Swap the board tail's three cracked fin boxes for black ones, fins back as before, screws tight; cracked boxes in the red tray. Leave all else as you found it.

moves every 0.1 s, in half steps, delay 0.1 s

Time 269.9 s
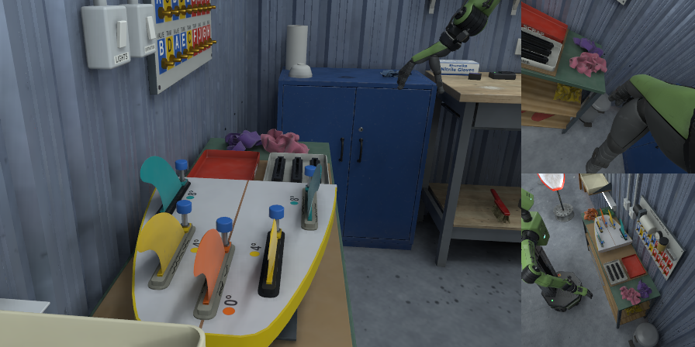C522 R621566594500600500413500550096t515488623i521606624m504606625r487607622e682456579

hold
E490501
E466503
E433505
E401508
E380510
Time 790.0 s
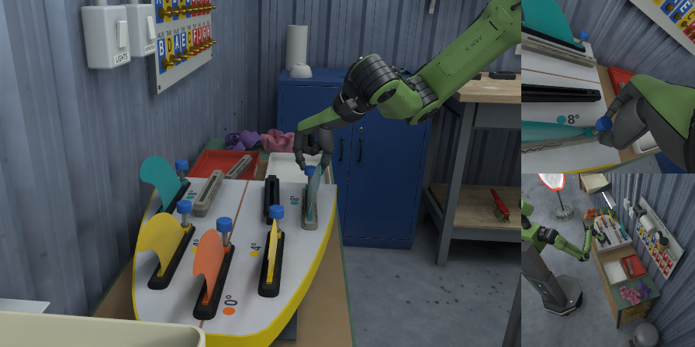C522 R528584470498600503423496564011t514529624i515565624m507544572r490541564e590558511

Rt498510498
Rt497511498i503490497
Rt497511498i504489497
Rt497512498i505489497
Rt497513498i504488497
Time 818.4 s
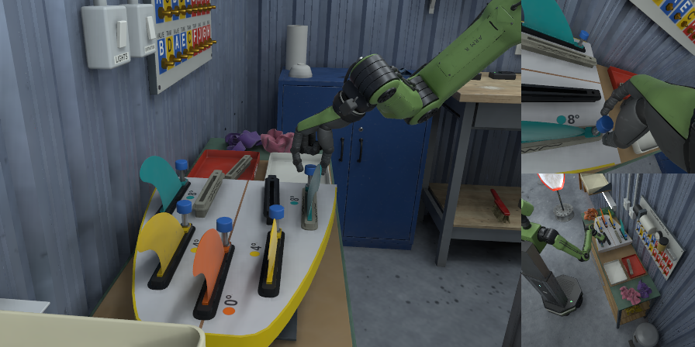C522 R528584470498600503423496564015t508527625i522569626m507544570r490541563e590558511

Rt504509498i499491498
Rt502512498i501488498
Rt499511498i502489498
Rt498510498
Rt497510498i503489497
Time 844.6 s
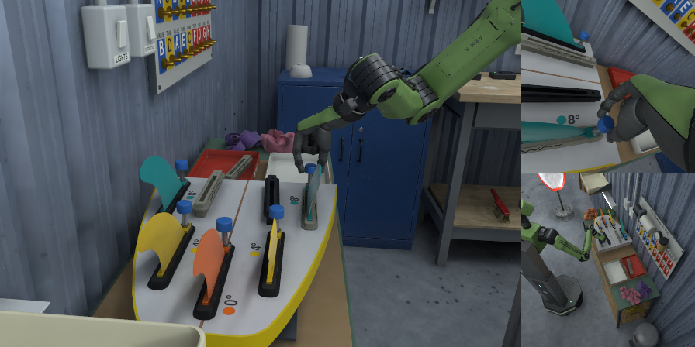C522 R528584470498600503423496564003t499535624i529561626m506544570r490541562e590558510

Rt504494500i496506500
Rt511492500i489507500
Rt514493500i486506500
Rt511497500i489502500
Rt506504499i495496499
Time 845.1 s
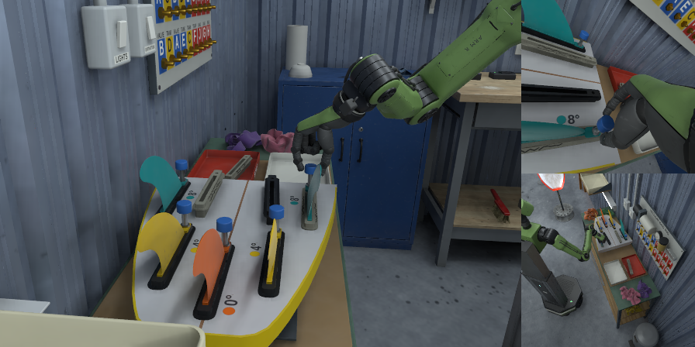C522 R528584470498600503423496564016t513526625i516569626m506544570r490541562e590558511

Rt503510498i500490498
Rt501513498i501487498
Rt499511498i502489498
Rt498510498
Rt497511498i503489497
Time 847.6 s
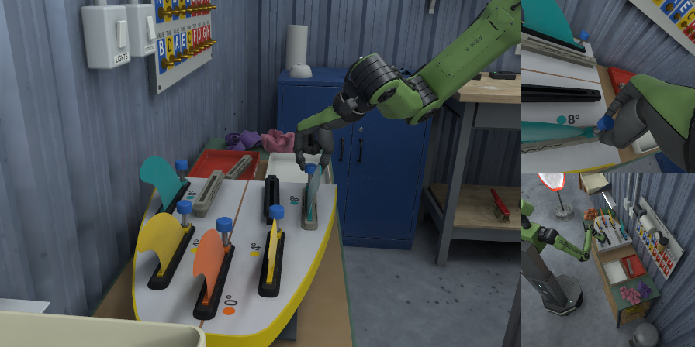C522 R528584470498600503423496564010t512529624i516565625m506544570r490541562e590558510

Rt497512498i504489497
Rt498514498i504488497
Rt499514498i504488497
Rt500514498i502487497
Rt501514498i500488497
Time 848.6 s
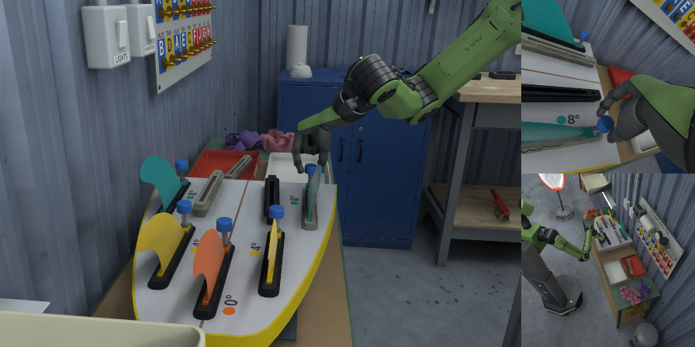C522 R528584470498600503423496564005t498533625i531562625m506544570r490541562e590558511

Rt512492500i488507500
Rt514494500i486506500
Rt510499500i490501500
Rt505505499i496494499
Rt502511498i500488498
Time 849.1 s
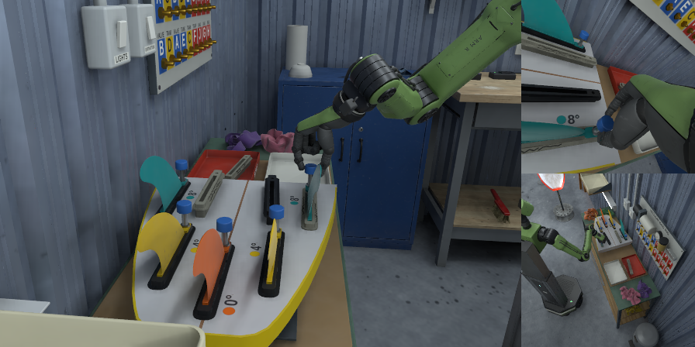C522 R528584470498600503423496564015t514527625i515569626m506544570r490541562e590558511

Rt501512498i501488498
Rt499511498i502489498
Rt498511497i503489497
Rt497511497i504489497
Rt497512498i504489497
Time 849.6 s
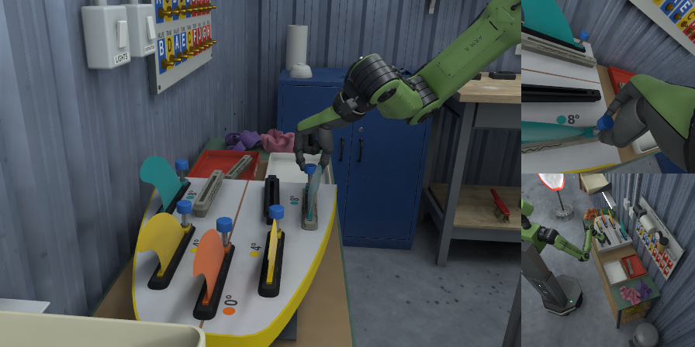C522 R528584470498600503423496564010t512530624i517565626m506544570r490541562e590558511

Rt498513498i504488497
Rt499514498i504488497
Rt500514498i503487497
Rt501514498i501487497
hold
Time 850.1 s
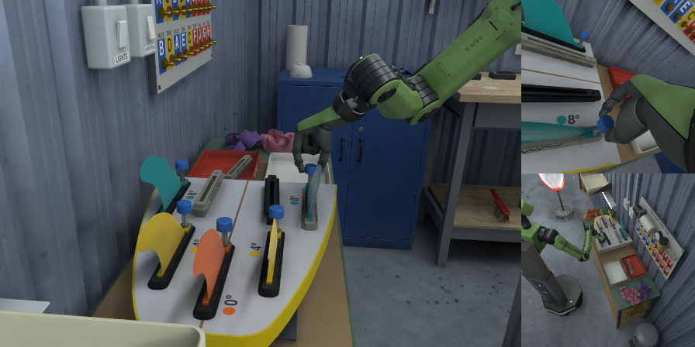C522 R528584470498600503423496564003t503535624i527561626m506544570r490541562e590558510

Rt497500500i502500500
Rt496497501i504503500
Rt498495501i503504500
Rt503494500i497506500
Rt510493500i490507500
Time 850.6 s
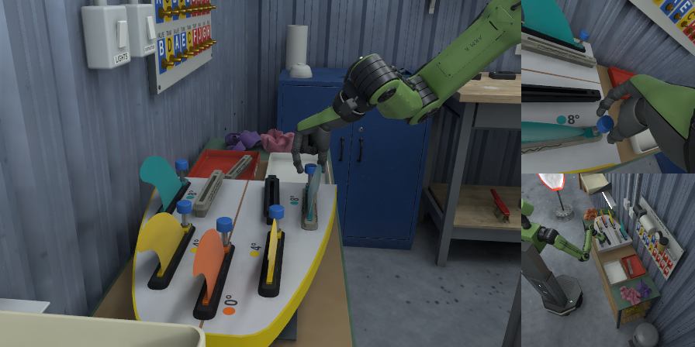C522 R528584470498600503423496564006t498533625i531563626m506544570r490541562e590558511

Rt514493500i486506500
Rt512496499i489503499
Rt507502499i494497499
Rt503509498i498491498
Rt502512498i501488498
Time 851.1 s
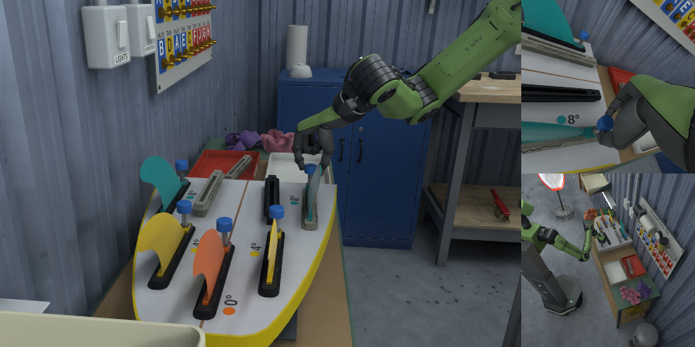C522 R528584470498600503423496564013t514528624i515567625m506544570r490541562e590558511

Rt499511498i502489498
Ri502489498
hold
Rt500510498
Rt500510498i502490498
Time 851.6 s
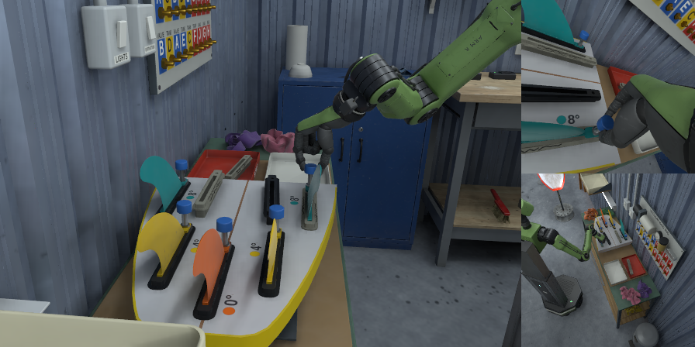C522 R528584470498600503423496564010t512530624i516565625m506544570r490541562e590558511

hold
Rt500511497i502490497
Ri502490497
hold
Rt503509498i501492498
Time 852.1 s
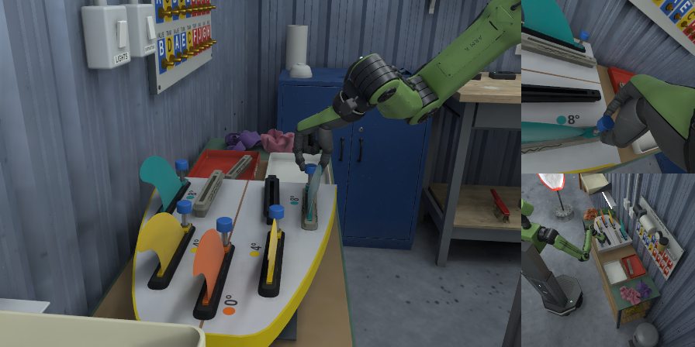C522 R528584470497600503423496564009t510530624i518564625m506544570r490541562e590558511

Rt502503499i500498499
Rt501497500i501504500
Rt500496500i500505500
Rt501496500
Rt503497500i498502500
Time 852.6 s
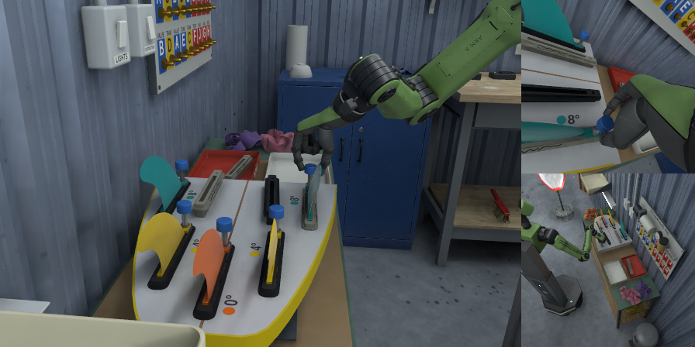C522 R528584470498600503423496564015t510527624i519569625m506544570r490541562e590558511

Rt504499500i497501500
Ri497501500
Rt499500500i500499500m500500501
Rt501499500i499499500m500499504r500499503
Rr500499504
Ri499500500m500500503
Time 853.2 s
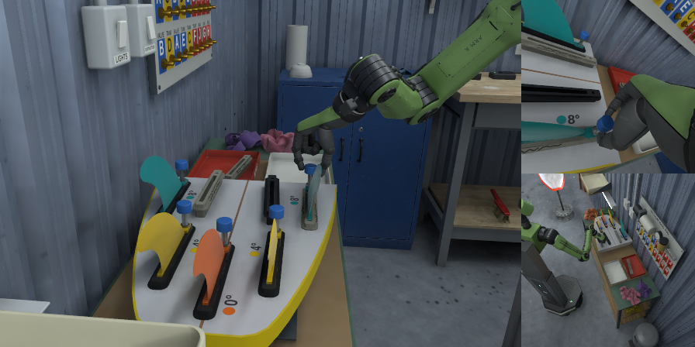C522 R528584470498600503423496564017t514525624i516570625m506544572r490541563e590558511

Rt500496501i500505501m500500505
Rt500486502i501513502m499504521
Rt500474501i504521502m497525542
Rt501471498i507526499m499548543
Rt501480497i506519498m500556526
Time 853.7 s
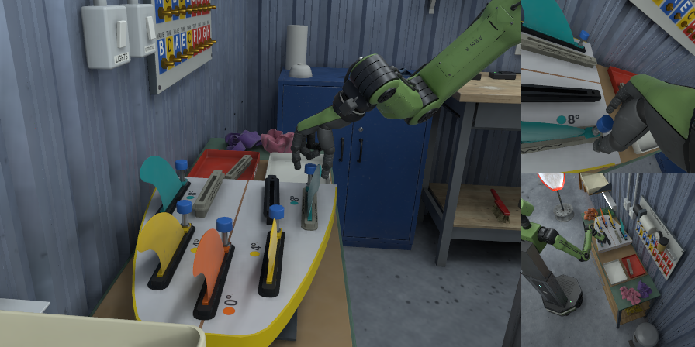C522 R528584470498600503423496564042t515509627i517584628m505549600r490540566e590558511

Rt500489497i505513497m501538513
Ri502506498m502525502
Rm501510499
Rm501507500
hold
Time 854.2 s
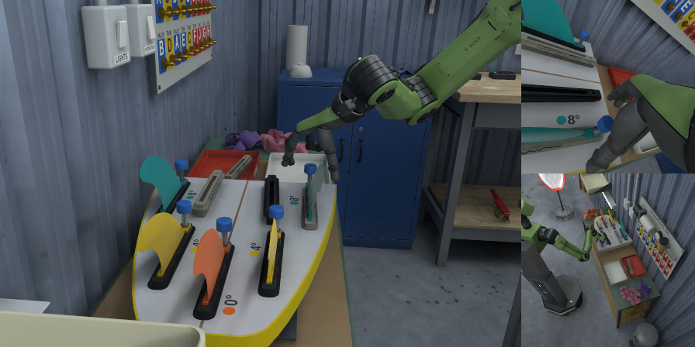C522 R528585470498600503423496564096t515488623i524606624m506603625r490540566e590558511

R501498496500498500500t500510501i500492501m500494500
R498498495500492500500t500517501i500484501m500488500
R499496491501486503500t500515501i500486501m500488500
R500494487501482504500t500513500i500488500m500488500
R502494484501480504500t500514500i500488500m500488500
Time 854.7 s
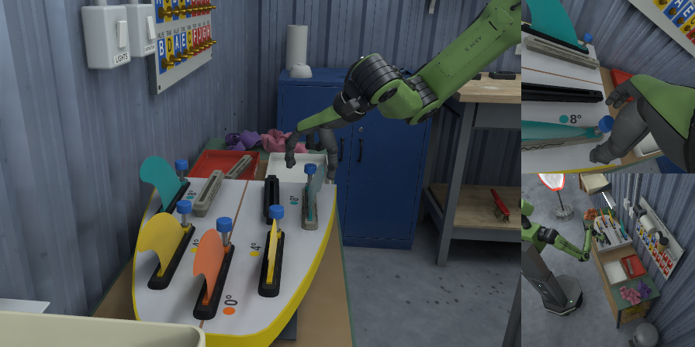C522 R528584469497600503419495559075t515503624i524591625m506595625r490540566e591558511

R500494483501480503500t500514500i500489500m500488500
R498494482501480503500t500511500i500488500m500488500
R498494482501480504500t500502500i500495500m500488500
R500494483501480504500t500502500i500495500m500495500
R502494484502480505500t500502500i500497500m500495500
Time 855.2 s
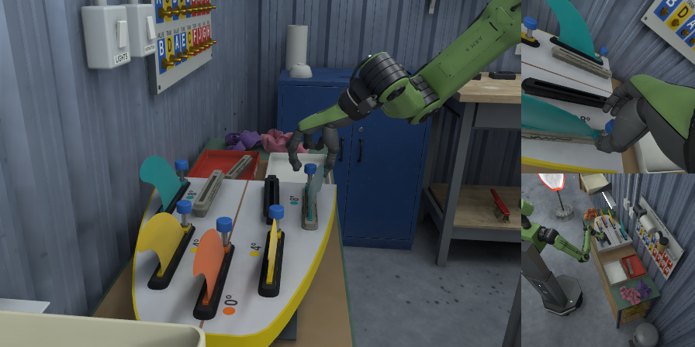C522 R527582464492600503409492541040t515519624i524574626m506574625r490540566e592558513

R502494484502480505500t500504499i500497499m500497499
R500496483501480504500t501517496i499490498m500490497r500500498
R500498483501482504500t500506499i500496499m500497499r500500499
R502500484502482505500t501512497i500494499m500494499r500500498
R502502484502480505500t499491502i501506501m500505502r500500501
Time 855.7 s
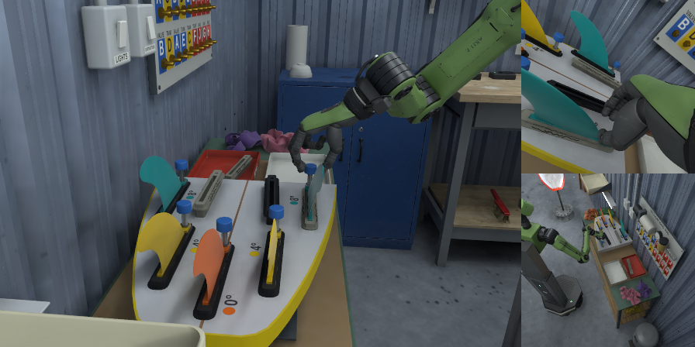C522 R527581460487599503404487524021t516531622i523566624m506567624r490540565e594558515

R502510484501480504500r500500502
R502520484499482504500
R500534489497488501500
R499544496496494499500
R499542497495498496500
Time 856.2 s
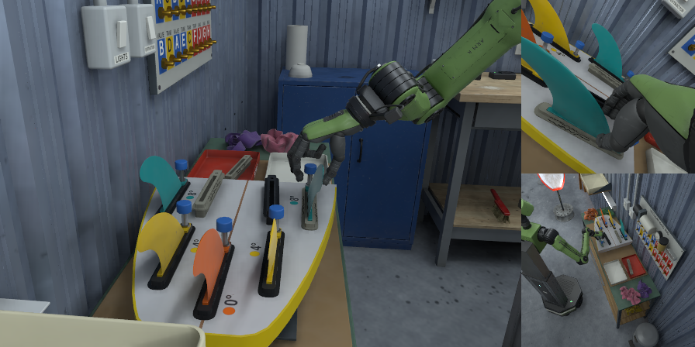C522 R527586456485599500402485509034t515522624i524572625m506571625r490540566e597560517

R500532500
R500516500498500499500
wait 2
Rt500501500m500499500
Rt500505500i500496500m500495500
hold
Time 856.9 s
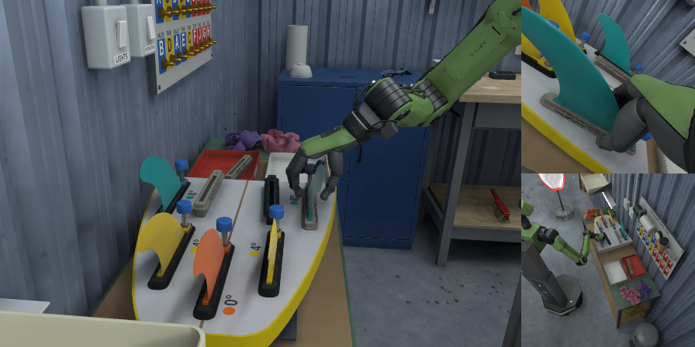C522 R527592456486599498401486509033t515523624i524572625m506571625r490540566e599560517

Rt500505500i500496500m500495500
Rt500504500i500496500m500495500
Rt500504500i500496500m500495500
Rt500504500i500496500m500495500
Rt500504500i500496500m500495500
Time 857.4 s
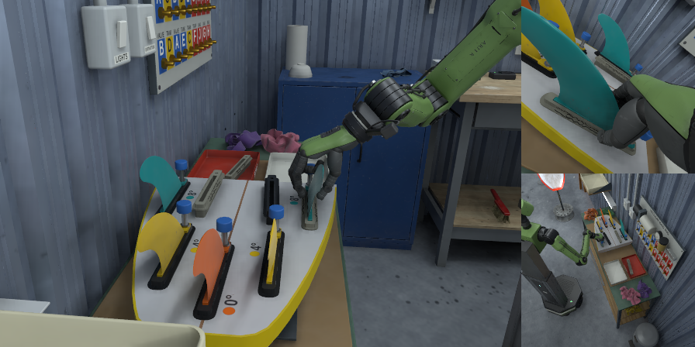C522 R527592456486599498401486509018t515530624i524564625m506562625r490540566e599560517

Rt500504500i500496500m500495500
Rt500504500i500495500m500495500
Rt500504500i500495500m500495500
Rt500504500i500495500m500499500
Rt500502500i500495500
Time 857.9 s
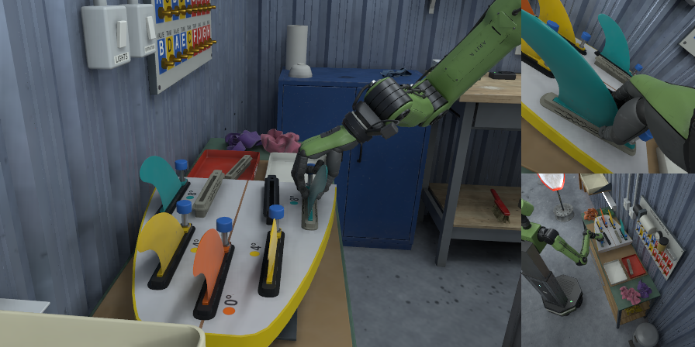C522 R527592456486599498401486509006t515536624i524557625m506556626r490540566e599560517

Rt500499500i500495500
Rt501513495i498494497m499492496r500500499
Rt504533484i496485493m499482491r500500497
Rt508547469i494477487m498475485
Rt509548466i494475486m500475483r500500497
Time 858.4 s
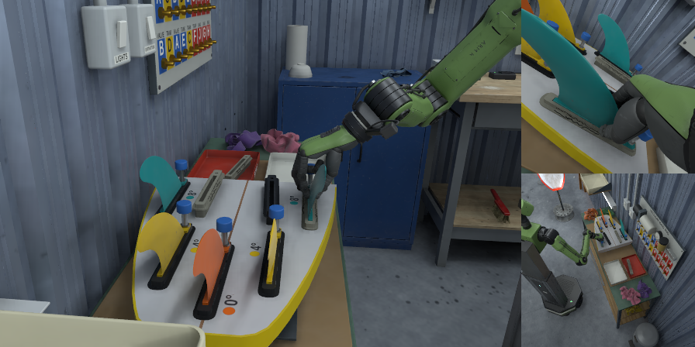C522 R527592456486599498401486509002t514538624i524555625m504555625r490540565e599560517

Rm501475483r500500497
Rt509546467r500500497
Rr500500497
R503500499t509546468i494474485r500501497
hold
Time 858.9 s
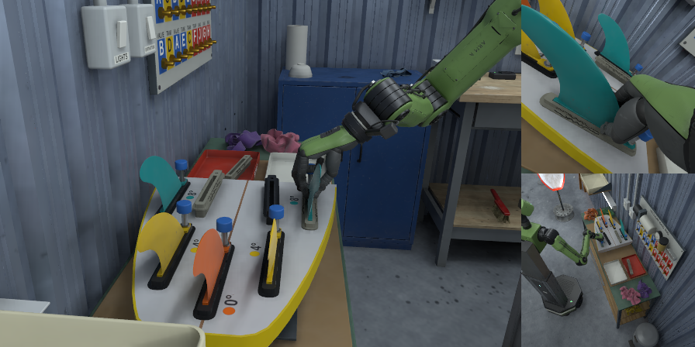C522 R527592456486599498401486509000t514540623i524555625m506555625r490541560e599560517

R503498499r500501498
R501492498
R500486500r500501498
R500484500501500503500
R503484499
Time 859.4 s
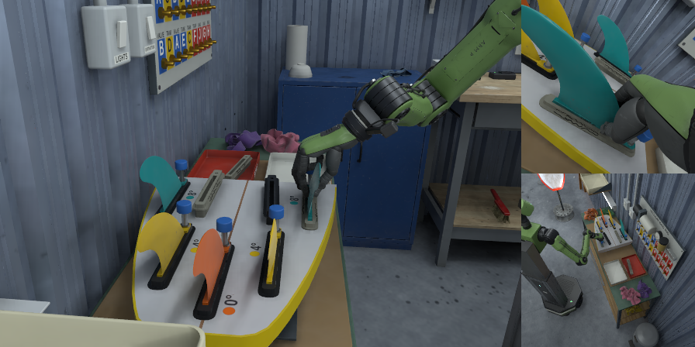C522 R527591456486599498401486509000t514540623i524555625m506555625r490542557e598560517

hold
R500496500
hold
hold
hold
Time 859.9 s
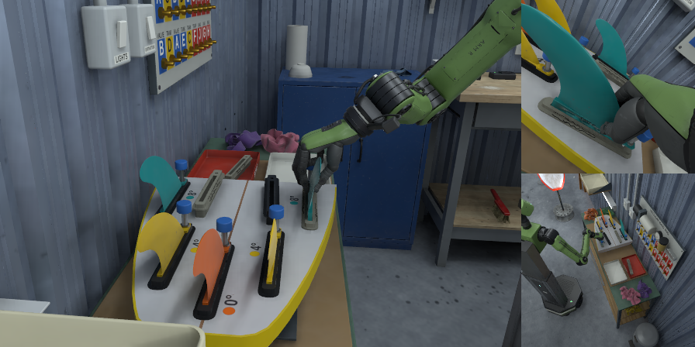C522 R527589456485599499402485509000t514540623i524555625m506555625r490543556e598560517

R501486498502502501500
R501470498501502503500
R501462498503502503500
R498462499503502503500
R483460494501504503500
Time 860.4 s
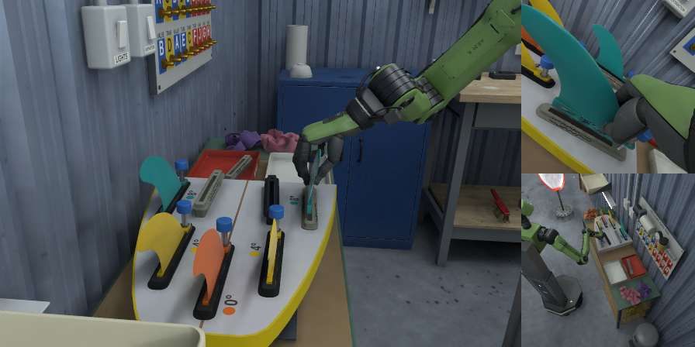C522 R527584456483599500402484510000t515540623i524555625m506554625r490543556e596559516

R463460484499506502500
R437466475498506499500
R417472466499506497500
R407476462497502497500
R405476461498496499500
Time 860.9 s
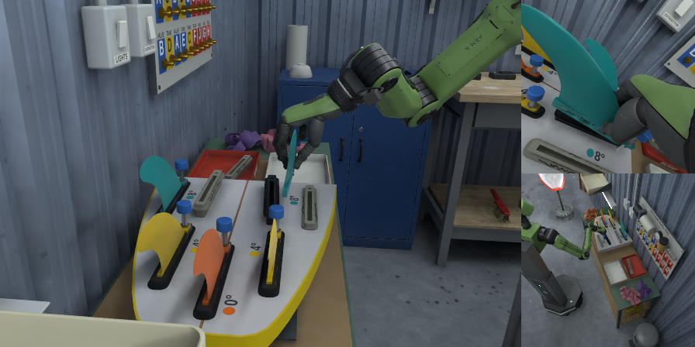C522 R514575451483599501402483515000t515540623i524555625m506554625r490543556e587557504

R411476463500494500500
R421478467500492500500
R437480473500492500500
R456486480499494502500
R476492491
